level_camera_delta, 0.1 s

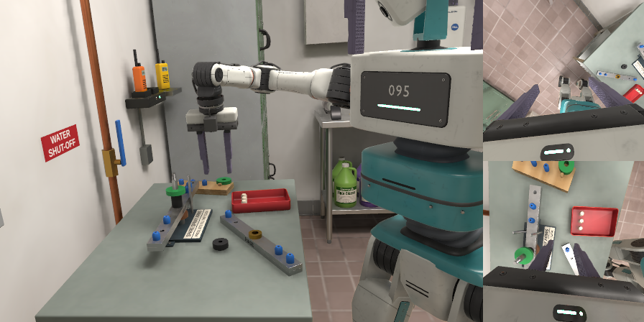R -84 312 1045, 2 99 13, 100 0 -8, 52. L 196 4 477, 0 100 0, -73 0 69, 128. Base. Camera 459, -2 27 96, 100 6 0

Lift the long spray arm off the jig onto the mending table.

R469479466506500500507 L500500500500500500500 B500500500
